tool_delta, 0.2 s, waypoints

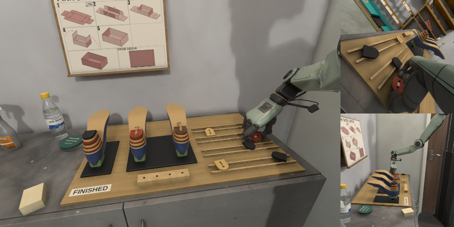R 334 406 571, 0 98 20, -96 6 -29, 29, tips 22 23 129, 22 89 131, 8 53 90, -14 48 79. Base. Camera 423, -2 43 90, 100 5 0

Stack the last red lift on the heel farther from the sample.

R499500499500501500496t500503499i500495500m500500500r500500500 B501500500
